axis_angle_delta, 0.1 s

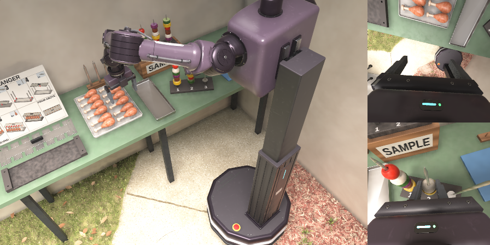R 533 -14 126, 67 -22 -71, -31 -95 0, 34. L 452 430 293, 0 0 -100, 0 -100 0, 110. Base. Camera -533 803 1245, 54 -37 -76, -63 -77 -7

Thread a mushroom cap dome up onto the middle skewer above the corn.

right position: 0.0 0.0 0.0; rotation: 0.28 -0.96 -0.03 0.1; gripper: 5.3
left position: 0.0 0.0 0.0
base: 0.0 0.0 0.0
